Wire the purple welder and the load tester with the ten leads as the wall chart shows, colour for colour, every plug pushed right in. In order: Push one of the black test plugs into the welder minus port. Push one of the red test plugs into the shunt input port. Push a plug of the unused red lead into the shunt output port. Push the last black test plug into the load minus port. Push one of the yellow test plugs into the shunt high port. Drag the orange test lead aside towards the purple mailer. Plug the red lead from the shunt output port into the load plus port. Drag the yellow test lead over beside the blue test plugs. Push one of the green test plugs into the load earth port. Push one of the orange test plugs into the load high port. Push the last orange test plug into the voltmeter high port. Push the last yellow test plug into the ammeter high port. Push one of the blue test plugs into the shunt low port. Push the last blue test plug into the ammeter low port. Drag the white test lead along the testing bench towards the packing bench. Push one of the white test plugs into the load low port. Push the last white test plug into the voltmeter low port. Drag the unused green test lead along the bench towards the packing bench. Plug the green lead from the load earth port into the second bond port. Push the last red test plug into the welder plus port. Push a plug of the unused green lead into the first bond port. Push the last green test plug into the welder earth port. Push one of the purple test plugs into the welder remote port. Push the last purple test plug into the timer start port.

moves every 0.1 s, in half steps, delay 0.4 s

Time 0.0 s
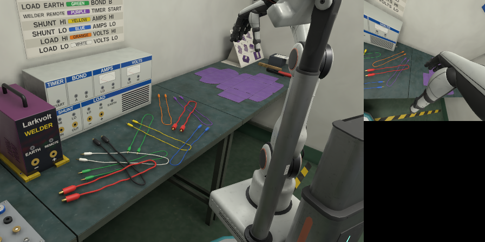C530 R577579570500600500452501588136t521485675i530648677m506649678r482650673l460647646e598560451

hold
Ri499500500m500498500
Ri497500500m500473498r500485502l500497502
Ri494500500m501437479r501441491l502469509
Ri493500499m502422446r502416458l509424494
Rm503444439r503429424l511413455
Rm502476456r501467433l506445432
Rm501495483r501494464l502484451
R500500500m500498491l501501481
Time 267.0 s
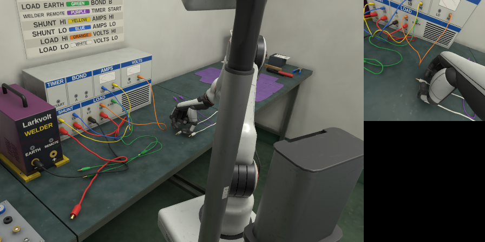C530 R512681540479595478427500568009t525545655i525588657m509562605r486557594l470555585e551559454

hold
Rt499502500i500497500
Rt499505500i500495500
hold
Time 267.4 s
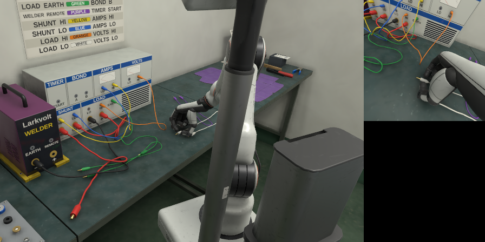C530 R512683540479595477427500568008t525545654i525588656m509562605r486557594l470555585e551559455

Ri501495500
Rt500502500i501495500
hold
Rt500502500i500495500
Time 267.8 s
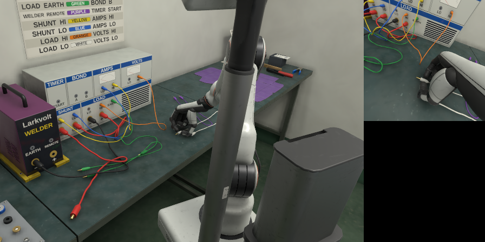C530 R512683539479595477427500568005t525547654i525586656m509562605r486557594l470555585e551559455

Rt500502499i500497498m500500499
Rt501511495i502489494m500500496r500500497l501501497
Rt503520490i504481488m500499495r500500496l501501496
Rt503523488i504479487m500500495r500500496
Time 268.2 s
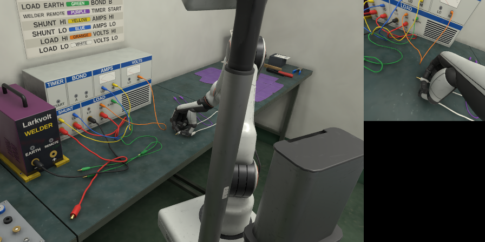C530 R512684539479595477427500568000t525551654i526580656m509562606r486557594l470555585e551559455

Rt503521490i504481489m500500495r500500496l501501496
Rm500500496r500500496
Rt502516492i503485492m500500496r500501496l501501497
Rt502518491i503483490m500500496r500501496l500501497
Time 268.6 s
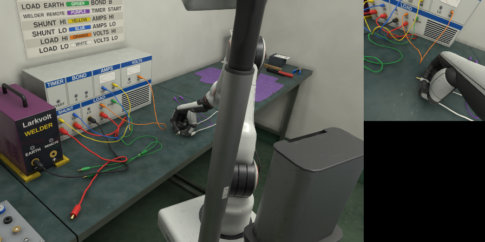C530 R512684539479595477427500568000t525552653i527577655m509562602r486557591l470556582e551559455

R500496498t503522488i504479487m500500496r500501496l500501497
R494476493496500501500t503524486i501479486m500500496r499501496l500501497
R487452486494502499500t503522487i501480487m500500496r499501496l500501497
R471440471487506495500t503518490i503484490m500501496l500501497
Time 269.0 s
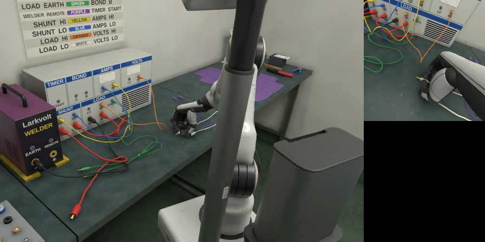C530 R512684539479595477427500568000t525553654i527577656m509562597r486558586l470557578e551559455

R453444451476510491500t504520489i504482489r500502498
R446452440471516488500t504522488i504480487m500502499
R446458438472518486500t504523487i504478486r500502499
R446462438474520483500
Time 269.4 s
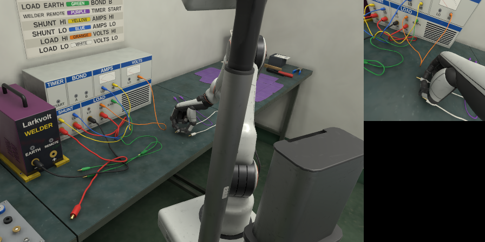C530 R511679538479595475428502569000t524553654i526577656m509562591r486559582l469559574e551558452

R449468442478522482500
R449470443484524481500
R445472444490524480500
R439476446496522480500
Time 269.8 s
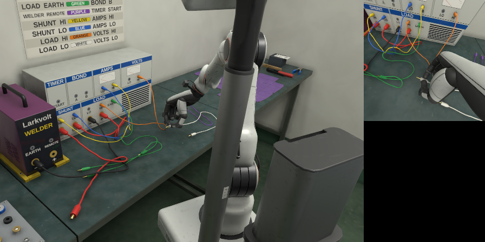C530 R500668525483590460437522574000t524553654i526577656m509564589r486560580l469559572e547554441

R435478446502520483500
R427480446509516486500
R419480448514514491500
R413482447515510495500
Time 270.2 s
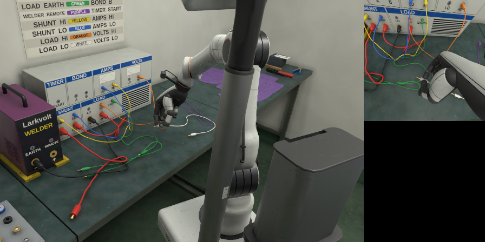C530 R489661513488586451456539581000t525553654i526577656m509564589r486561580l469559572e545551430

R411482448516510499500
R410484454515512503500
R416486461513516503500
R426490477511526502500
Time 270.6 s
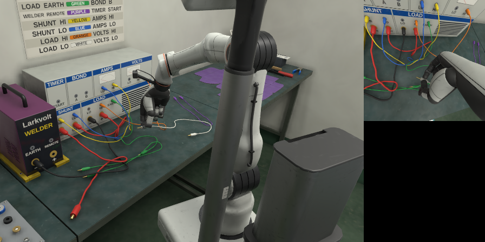C530 R473658502492591459471538588000t525553654i526577656m509564589r486561580l469559572e547550421

R436492495509538502500
R448494517509546502500
R460496533510550500500
R471496547515554501500
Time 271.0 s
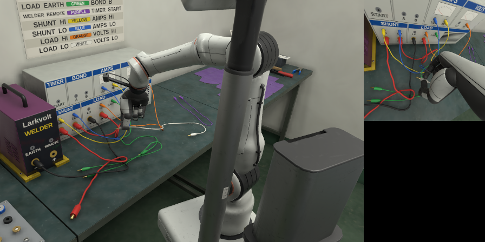C530 R454655492490595471480527594000t525553654i526577656m509564589r486561580l469559572e546550419

R475496556517556502500
R481498561520556506500
R483502563522552506500
R482512559522544506500
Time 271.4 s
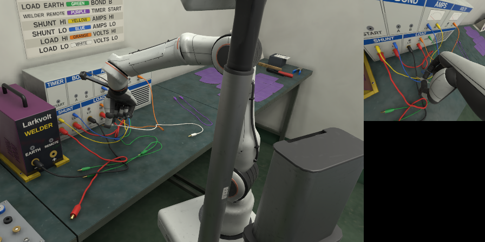C530 R442653496483597483512519597000t525553654i526577656m509564589r486561580l469559572e537551423

R482520549520534506500
R485526534513520505500
R490526521507508503500
R496516509
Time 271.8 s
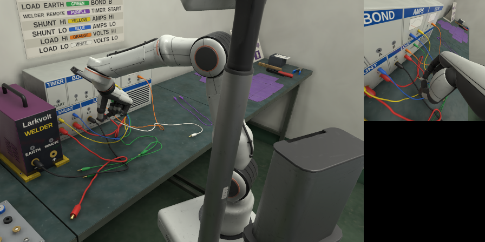C530 R436653510477597506550507586000t525553654i526577656m509564589r486561580l469559572e524555429

Rt503522488i504480487
Rt503518490i503484490m500501498r499501498l500501499
R504498499t502514493i502488493m500501497r499501497l500501498
Rt502510495i501491495m500500498r499502498
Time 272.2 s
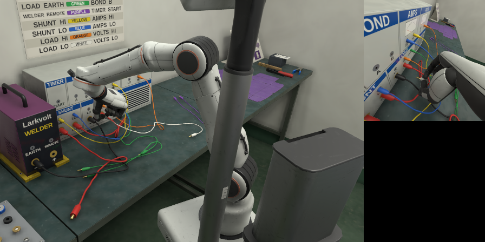C530 R432658519476595519564500577000t525553654i526577656m509564589r486561580l469559572e515560434

Rm500499500r500501500l501500500
Rm500499502r500500501
R502498500500502500500
hold
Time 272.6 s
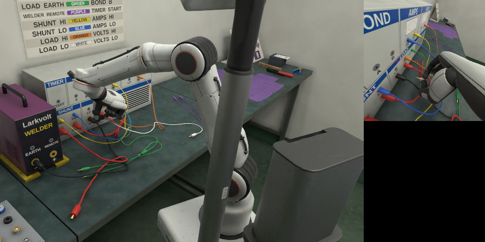C530 R432659519476595519564500577000t525553654i528577656m509565587r485561578l468560571e514560434

hold
Rl500499501
hold
R504496499
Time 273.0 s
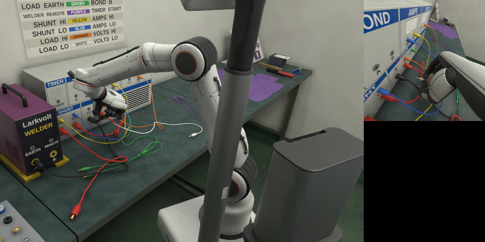C530 R432659519476595519564500577000t525553654i526578656m509564588r486561578l469560571e514560434

R506496501
hold
hold
hold
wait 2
